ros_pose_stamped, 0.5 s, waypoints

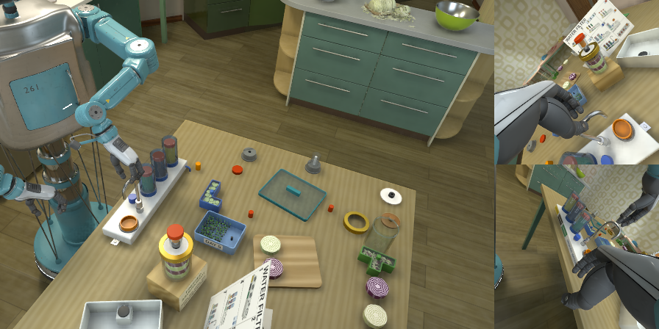R 400 -199 129, 0 0 -100, 45 89 0, 45, tips 15 17 124, 21 76 125, 4 77 125. L 541 9 240, 1 0 -100, -93 -37 -1, 17, tips 15 -31 124, 22 -63 125, 4 -63 125. Base. Camera 1326 -428 1146, -44 58 -69, 74 67 9
right_pose: {position: {x: 0.3995, y: -0.1989, z: 0.1287}, orientation: {x: -0.232, y: -0.973, z: -0.002, w: 0.002}}
right_gripper: {position: 0.0446}
right_thumb: {thumb_x: 0.0146, thumb_y: 0.0168, thumb_z: 0.1241}
right_index: {index_x: 0.0211, index_y: 0.0761, index_z: 0.1253}
right_middle: {middle_x: 0.0037, middle_y: 0.0767, middle_z: 0.1250}
left_pose: {position: {x: 0.5408, y: 0.0095, z: 0.2401}, orientation: {x: -0.827, y: 0.562, z: -0.004, w: 0.000}}
left_gripper: {position: 0.0168}
left_thumb: {thumb_x: 0.0151, thumb_y: -0.0307, thumb_z: 0.1245}
left_index: {index_x: 0.0215, index_y: -0.0626, index_z: 0.1255}
left_middle: {middle_x: 0.0041, middle_y: -0.0625, middle_z: 0.1255}
base: {forward: 0.0000, left: 0.0000, turn_left: 0.000}

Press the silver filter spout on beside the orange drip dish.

right_pose: {position: {x: 0.3993, y: -0.1991, z: 0.1289}, orientation: {x: -0.232, y: -0.973, z: -0.002, w: 0.002}}
right_gripper: {position: 0.0450}
right_thumb: {thumb_x: 0.0147, thumb_y: 0.0169, thumb_z: 0.1241}
right_index: {index_x: 0.0218, index_y: 0.0764, index_z: 0.1253}
right_middle: {middle_x: 0.0037, middle_y: 0.0768, middle_z: 0.1249}
left_pose: {position: {x: 0.5404, y: 0.0091, z: 0.2413}, orientation: {x: -0.828, y: 0.561, z: -0.003, w: 0.000}}
left_gripper: {position: 0.0037}
left_thumb: {thumb_x: 0.0151, thumb_y: -0.0379, thumb_z: 0.1245}
left_index: {index_x: 0.0215, index_y: -0.0556, index_z: 0.1256}
left_middle: {middle_x: 0.0041, middle_y: -0.0555, middle_z: 0.1256}
